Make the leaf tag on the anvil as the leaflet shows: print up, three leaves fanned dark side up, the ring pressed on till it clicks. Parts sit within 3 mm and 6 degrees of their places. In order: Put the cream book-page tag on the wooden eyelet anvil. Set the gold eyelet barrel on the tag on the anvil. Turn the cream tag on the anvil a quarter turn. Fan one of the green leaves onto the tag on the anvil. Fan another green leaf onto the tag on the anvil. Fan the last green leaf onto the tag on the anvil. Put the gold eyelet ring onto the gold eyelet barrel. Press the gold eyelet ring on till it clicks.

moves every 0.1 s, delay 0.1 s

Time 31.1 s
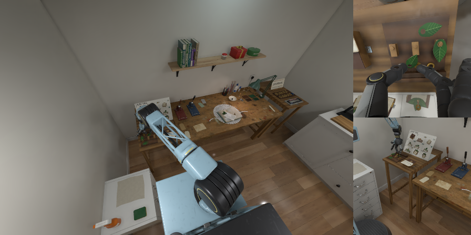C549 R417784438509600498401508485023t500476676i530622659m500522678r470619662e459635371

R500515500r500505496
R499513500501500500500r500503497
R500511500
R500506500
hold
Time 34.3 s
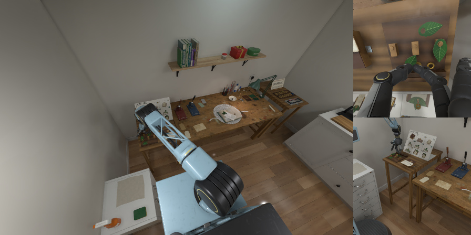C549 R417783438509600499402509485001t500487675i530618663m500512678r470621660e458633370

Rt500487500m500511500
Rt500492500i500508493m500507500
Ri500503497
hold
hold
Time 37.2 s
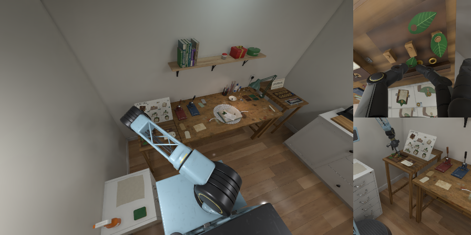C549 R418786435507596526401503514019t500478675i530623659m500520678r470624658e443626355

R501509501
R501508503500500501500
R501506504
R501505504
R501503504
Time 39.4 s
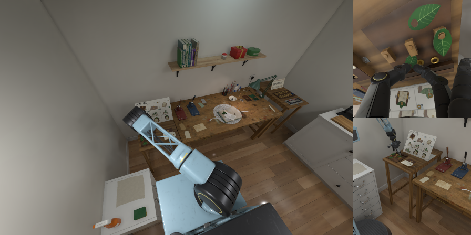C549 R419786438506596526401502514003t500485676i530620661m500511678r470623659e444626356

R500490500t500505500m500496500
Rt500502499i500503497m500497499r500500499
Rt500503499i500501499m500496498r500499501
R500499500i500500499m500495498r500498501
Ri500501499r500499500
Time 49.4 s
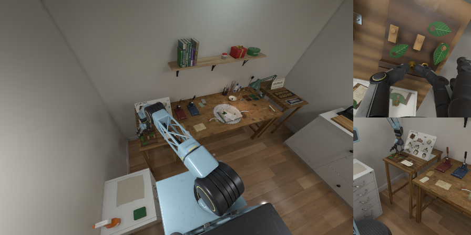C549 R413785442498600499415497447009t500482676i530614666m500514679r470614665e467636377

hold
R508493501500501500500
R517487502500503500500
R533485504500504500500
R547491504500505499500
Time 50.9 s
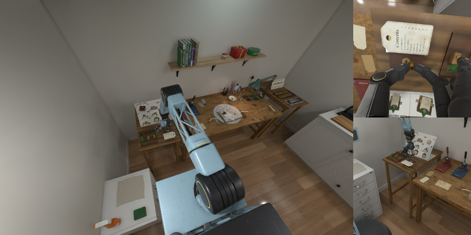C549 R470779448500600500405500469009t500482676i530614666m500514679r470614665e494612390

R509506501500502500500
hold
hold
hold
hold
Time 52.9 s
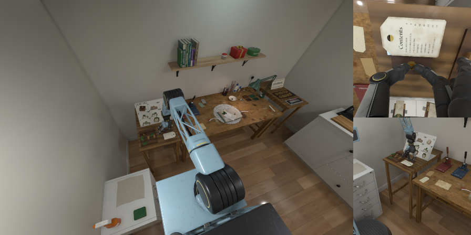C549 R472787450500600500405500470009t500482676i530614666m500514678r470614665e495620392

R500502500
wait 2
R500501500t500502499m500498499
R500500500t500501500m500499500
Rt500499500m500501500
Rm500501500
R500500500t500498500m500502500
Rt500498500m500502500
Rt500496500m500504500
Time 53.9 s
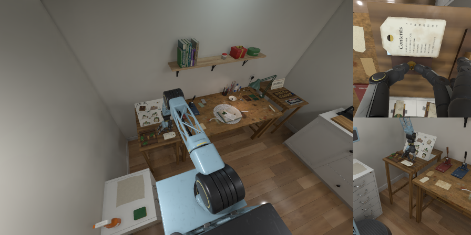C549 R472787450500600500405500470012t500481676i530614666m500516678r470614665e495620392

Rm500503500
Rt500497500
Rt500499500
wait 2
R501492499500504500500t500497500i500504497m500504500r500503497
R502486498500509500500t500493500i500507494m500508500r500507495
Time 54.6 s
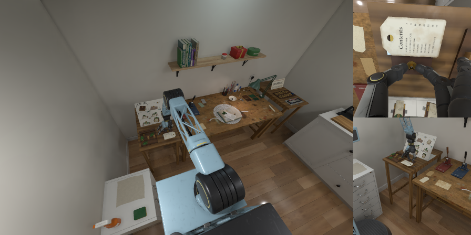C549 R472786450500600500404500472019t500477676i530614666m500519678r470615665e495619391

R504483496500517500500t500490500i500508493m500510500r500508494
R506487492500523500500t500489500i500507494m500511500r500507495
R507489492500528500500t500488500i500505496m500511500
R508491490500530500500t500488500m500512500r500502498
R509492489499532500500t500488500m500512500
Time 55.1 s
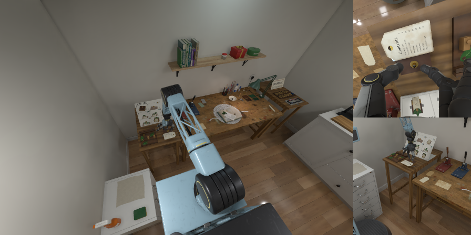C549 R475779447500600500401500512050t500462676i530624657m500535678r470623658e492611389

R509493489499532500500t500491500m500509500
R509495489500532500500e488492494
R509495489500532500500e487490492
R509495488500532500500e488492493
R509496489499532500500e491493494
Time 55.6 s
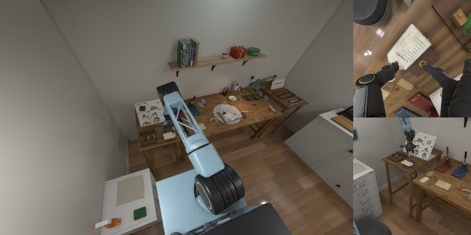C549 R479776441500600500423500564067t500454676i530624657m500544678r470624657e487605386

R510497490499531500500e491494494
R508497491500529500500e492495495
R507499492500525500500e494496496
R505500494500520500500e496499498
R504503496499515500500e497502499
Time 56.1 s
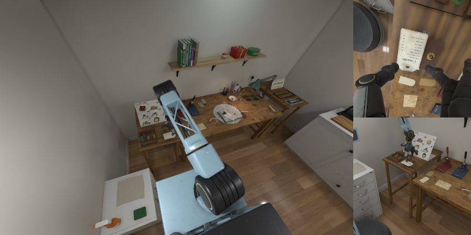C549 R483776437499600500461500592067t500454676i530624657m500544678r470624657e484603384

R502504498500511500500e496504499
R500503498e497502499
Re499501500
hold
hold
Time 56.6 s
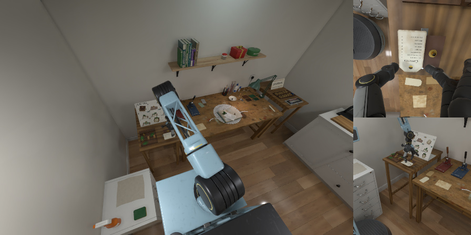C549 R484777436499600500471500596067t500453676i530624657m500544678r470624657e483604384

hold
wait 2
R500507500
R500513500500500499500
R500518500
R500517500
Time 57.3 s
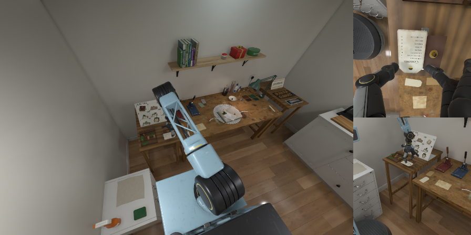C549 R484780436500600500470500595067t500453676i530624657m500544678r470624657e482608384

R501514500
R501510500
R500506500
hold
hold
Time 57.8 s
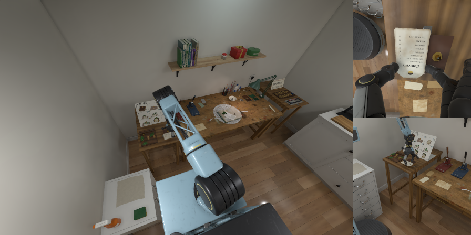C549 R484786436500600500470501595067t500453676i530624657m500544678r470624657e482613385

hold
Rt500504500m500496500
Rt500505500m500495500
Rt500505500m500495500
Rt500505500m500494500
Rt500506500m500494500
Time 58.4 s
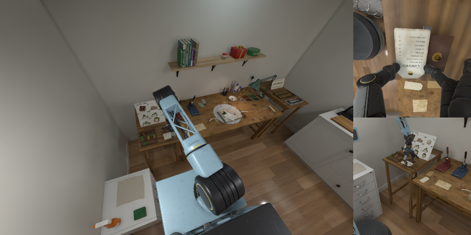C549 R484786436500600500470500595059t500458676i530624657m500540679r470624657e482613385

Rm500494500
Rt500501499m500498499
Rt500504499i500498501m500494498r500498501
R500500500t500506499i500493506m500491498r500493506
Rt500506499i500492506r500492506
R500498500i500492506r500492506
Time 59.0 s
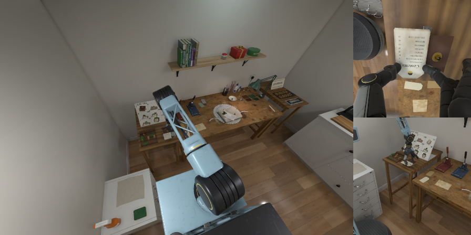C549 R484786436500600500470500595054t500460676i530619662m500537678r470619662e482613385

R500495500i500492506r500492506
R500491500i500492505r500492505
R500488500i500492505r500492505
R500487500i500492505r500492505
R500486500
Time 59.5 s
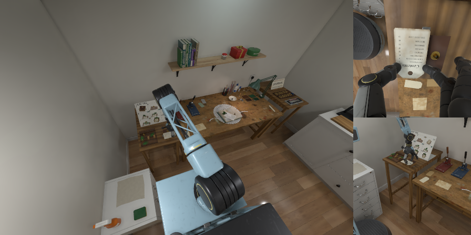C549 R484781436500600500470500595054t500460676i530607670m500537678r470607670e482609385

R500487500i500494503r500494504
Ri500495503r500495503
hold
hold
hold
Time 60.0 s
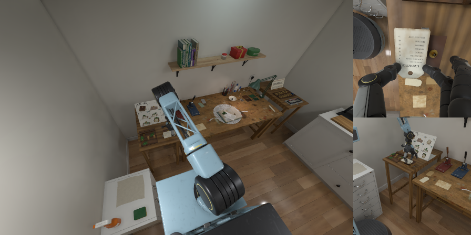C549 R484778436500600500470500595054t500460676i530600674m500537678r470600674e482606384

R500494499500495500500
R499490499500489500500
R498490500500482500500
R496494500500477500500
R495498499500472500500
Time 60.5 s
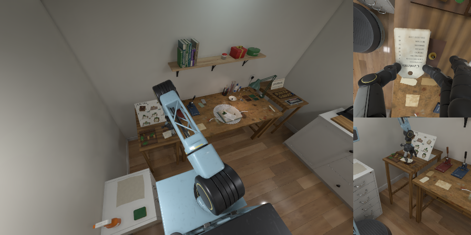C549 R483775436500600500450500586054t500460676i530600674m500537678r470600674e484602384

R494500498500469500500
R495501498500468499500
R494502498500469500500
R494503499500469500500
R495504499500468500500
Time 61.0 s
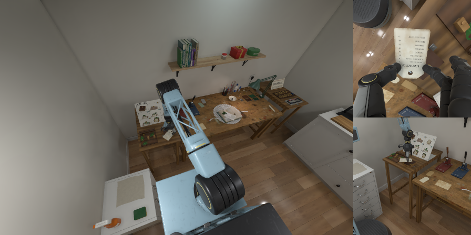C549 R480776435500600500412500547054t500460676i530600674m500537678r470600674e489602386

R494505499500468500500
R494505499500469500500
R495505499500470500500e505504503
R496505499500471500500
R496506498500475500500
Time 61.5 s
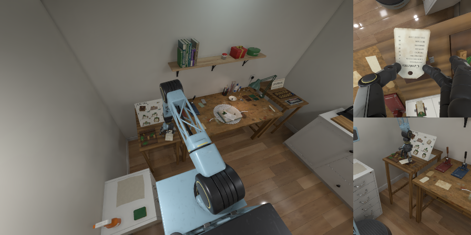C549 R477778435500600501400500494054t500460676i530600674m500537678r470600674e492604388

R496506499500480500500
R498506500500485500500
R499506500500490500500
R500505500500495500500
hold
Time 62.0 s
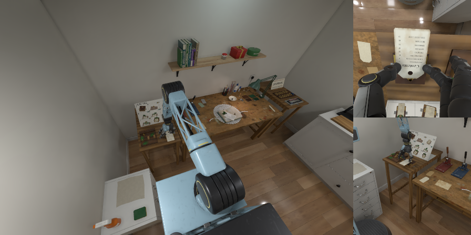C549 R476781434500600501405500470054t500460676i530600674m500537678r470600674e494607390

hold
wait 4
R498500505
R497501511500499500500
R496502515
R496502516
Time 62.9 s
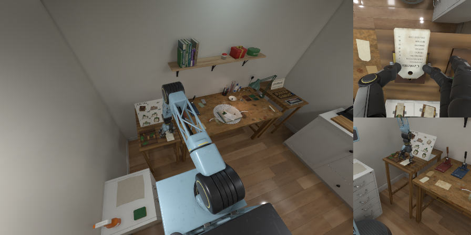C549 R475782437500600500405500469054t500460676i530600674m500537678r470600674e495609390

R495501515
R496501513
R497503509
R499503506
R499503503
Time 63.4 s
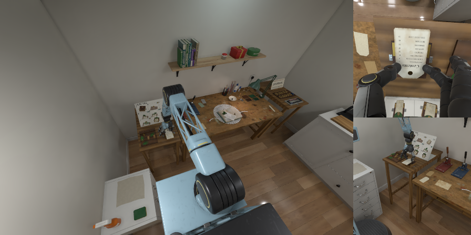C549 R473783443500600500405500469054t500460676i530600674m500537678r470600674e495613391

R500503501
R500504499
R500504500
R500505500
R500505500
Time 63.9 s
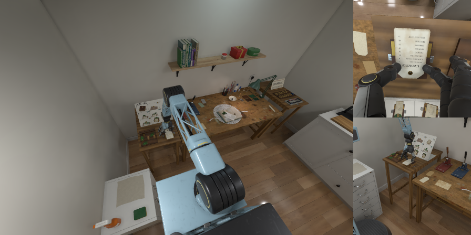C549 R473785444500600501405500469054t500460676i530600674m500537678r470600674e495615391

R500505499
R500504500
hold
hold
hold
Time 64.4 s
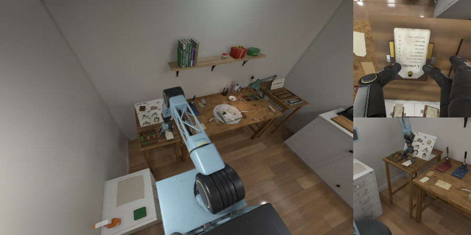C549 R473787444500600501405500469054t500460676i530600674m500537678r470600674e495616391

Rt500505499i500502499m500492498r500502499
R500500500t500502499i500512493m500497499r500511493
Rt500498500i500516490m500502500r500516490
Rt500497500i500516489m500504500r500516489
Rt500497500i500514489m500505500r500514490
Ri500510492m500503500r500510492
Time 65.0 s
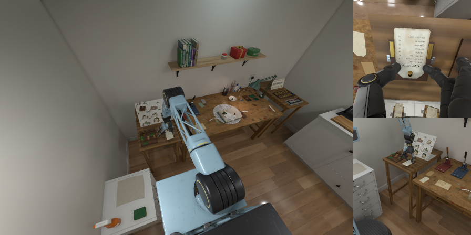C549 R473787444500600501405500469058t500458676i530616664m500539678r470616664e495617391

hold
hold
Rr500503497
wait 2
R496491500500503500500t500504500m500496500r500503497
R489483499500506500500t500507500m500493500
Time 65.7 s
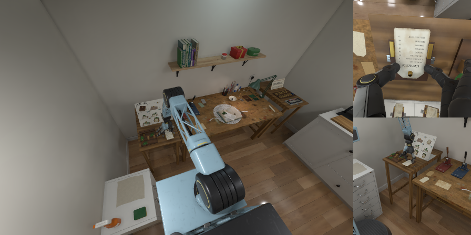C549 R473787444500600501405500470061t500457676i530624657m500541678r470622659e495616391

R472482499500511500500t500510500m500490500
R456491497500515500500t500512500m500489500r500503497
R445499497500518500500t500512500m500488500
R442502497500519500500t500512500m500488500
R442503496500519500500t500510497i500498502m500485495r500502498
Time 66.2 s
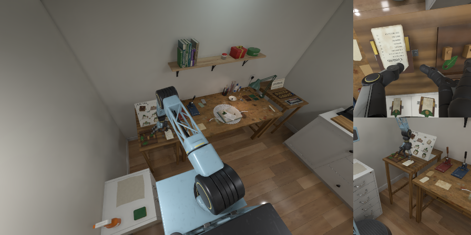C549 R455782443500600500400500493032t500471676i530624657m500526678r470621660e480616384

R442502497500519500500t500501500i500501500m500499500r500504497e461522479
R447504497500517500500t500501500m500500501e465523479
R455505498500515501500t500506499i500499501m500491498r500503497e472522482
R470507498500511501500t500522492i500496504m500468485r500497502
R483508499500508501500t500501501i500500499m500502501r500501499
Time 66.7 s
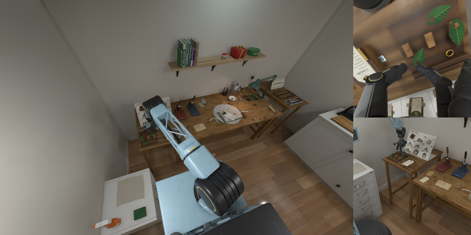C549 R429784442500600500403500523012t500479675i530624658m500514676r470623658e464627375

R493507500
Ri500503497
R500500500501500500500
hold
Rt500499500
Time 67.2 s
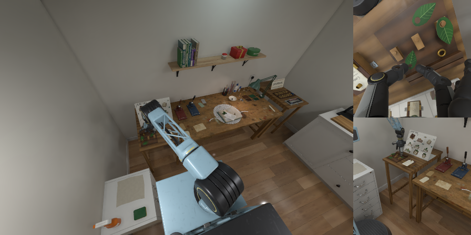C549 R425786441500600500404500528018t500479676i530625656m500520678r470624657e462630374

hold
hold
R501505500
R501512500
R501516500
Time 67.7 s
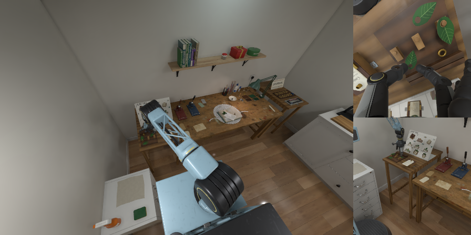C549 R426788441500600500404500528019t500478676i530625656m500520678r470624657e463632374

R500515501
R500511501
R501509500
R500504500
hold
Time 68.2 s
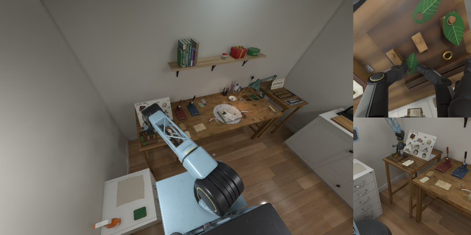C549 R426793442500600500404500528019t500478676i530625656m500520678r470624657e463637374

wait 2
Rt500503500m500496500
Rt500505500m500495500
Rm500495500
R500501500t500505500m500495500
Rt500502499i500499502m500496498r500499501
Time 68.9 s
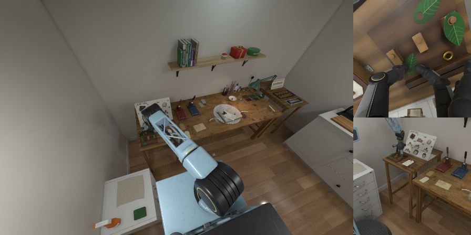C549 R426793442500600500404500528013t500481676i530625656m500517679r470624657e463637374

Ri500495504m500496498r500496504
R500500500i500493506r500494505
R500496500i500496503
R500492500
R500488500r500497502
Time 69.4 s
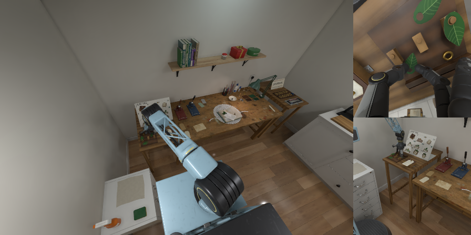C549 R426792441500600500404500528013t500480676i530615665m500517678r470618662e463636374

R501486500
R501485500
R501488500
R500493500
hold
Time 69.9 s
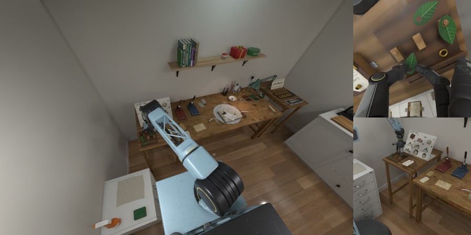C549 R426786442500600501404500528013t500480676i530615665m500517678r470616664e463630374

hold
hold
R502496500499504500500
R505493501500508500500
R510492503500514500500
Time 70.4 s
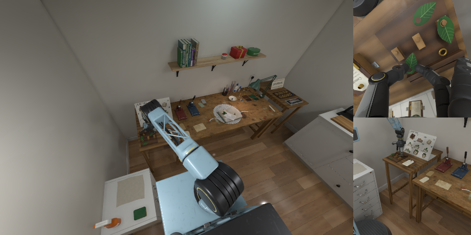C549 R427785442500600500406500533013t500480676i530615665m500517678r470616664e463628374

R515493503500517500500
R519494504500519500500
R520495504500520500500
R521497503499520500500
R520496503500520500500
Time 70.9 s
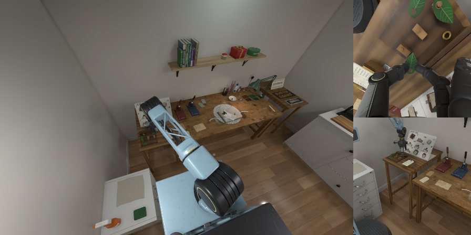C549 R435782443500600500421500562013t500480676i530615665m500517678r470616664e465624375

R521497504500520500500
R520496504500520500500
R521497503499519500500
R520497504500519500500
R521497504500520500500
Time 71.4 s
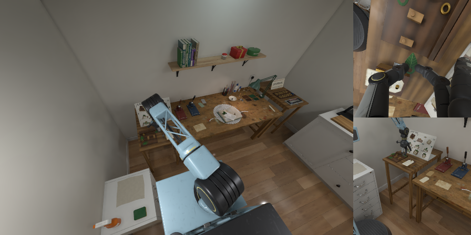C549 R446781445500600499447500585013t500480676i530615665m500517678r470616664e467620377

R520497504500520500500
R521497504500520500500
R521497504500520500500
R520497504500520500500e502497501
R519499503500519500500e501498500
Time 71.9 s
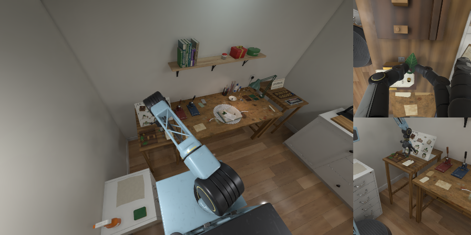C549 R456779448499600500480500598013t500480676i530615665m500517678r470616664e469618378

R516501502500517500500e501501501
R513502502500515500500
R509505502500512500500
R506506501500508500500
R502505500500504500500
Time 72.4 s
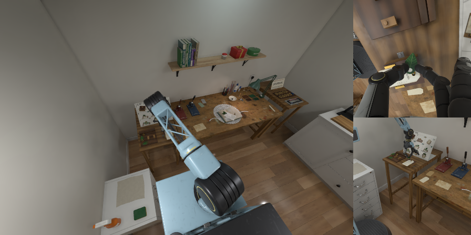C549 R462781449499600500504500600013t500480676i530615665m500517678r470616664e470619379

hold
hold
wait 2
R505500503
R511501505500501500500
R515502507
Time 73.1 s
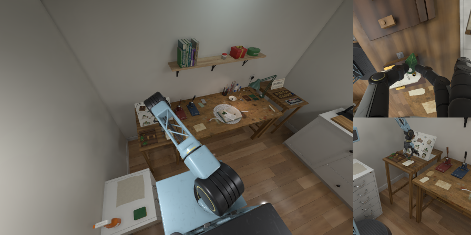C549 R463781449500600500505500600013t500480676i530615665m500517678r470616664e471620380

R514503507
R510504505
R507504502
R504504501
R502503500
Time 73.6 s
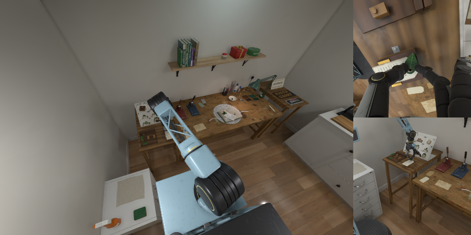C549 R468783452499600500506500600013t500480676i530615665m500517678r470616664e475622382

R500503500
R500503500
R500504500
R500504500
R500504500
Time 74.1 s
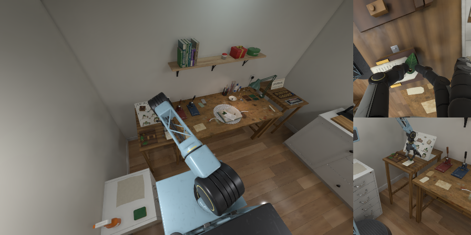C549 R468785452499600500506500600013t500480676i530615665m500517678r470616664e475623382

R500504500
hold
hold
hold
hold
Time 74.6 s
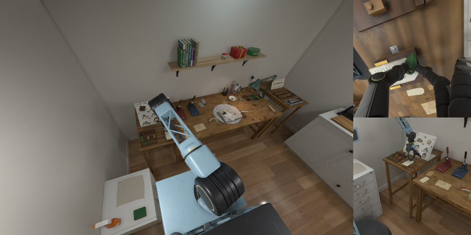C549 R468786452499600500506500600013t500480676i530615665m500517678r470616664e475624382

Ri500505496
Rt500501499i500508493m500498499r500502499
Rt500498500i500509493m500502500r500506496
Rt500497500i500509492m500504500r500508494
Rt500497500
Ri500503497
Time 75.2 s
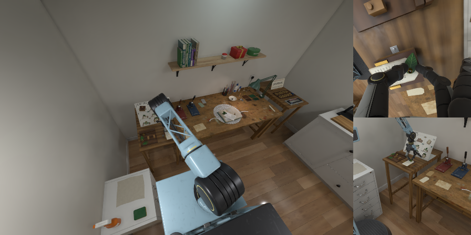C549 R468786452499600500506500600017t500478676i530623659m500519678r470623658e475624382

Rr500502498
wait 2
R498492499500495500500
R493484497500489500500
R482481494500482500500
R472487488500475500500
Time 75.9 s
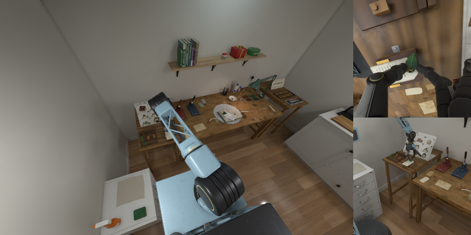C549 R466782451499600500497500600020t500477676i530624657m500521678r470623659e474619381

R462493485500470500500
R457497483500467500500e482497488
R454499481500466499500e480501487
R454499481500466499500e482500487
R454498481500466500500e483500488
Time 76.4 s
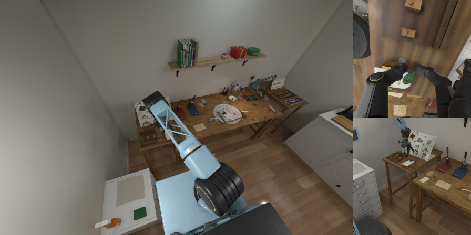C549 R447779443500600500445500583020t500477676i530624657m500521678r470623659e466617376

R455498481500466500500e484503490
R454499481500466500500e485505490
R454499482500466500500e486506490
R454499481500466500500
R455498482500466500500
